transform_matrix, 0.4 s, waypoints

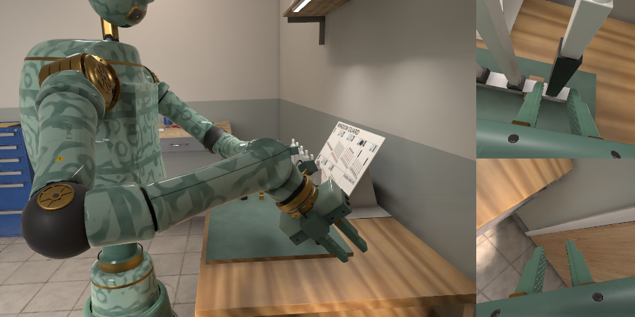R 525 -389 168, 68 1 -73, 70 -32 64, 28. L 539 -36 111, 71 0 -71, 0 -100 0, 32. Base. Camera 319 -891 455, 4 97 -23, 100 -5 -3
right matrix: 0.228 0.696 0.681 0.525 0.948 -0.317 0.007 -0.389 0.221 0.645 -0.732 0.168; gripper: 0.028
left matrix: 0.705 0.005 0.709 0.539 0.002 -1.000 0.004 -0.036 0.709 -0.001 -0.705 0.111; gripper: 0.032
base: 0.000 0.000 0.000

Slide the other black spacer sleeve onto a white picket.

right matrix: 0.228 0.698 0.678 0.525 0.947 -0.320 0.011 -0.388 0.225 0.640 -0.735 0.168
left matrix: 0.744 0.144 0.653 0.469 0.183 -0.983 0.008 0.018 0.643 0.114 -0.757 0.123
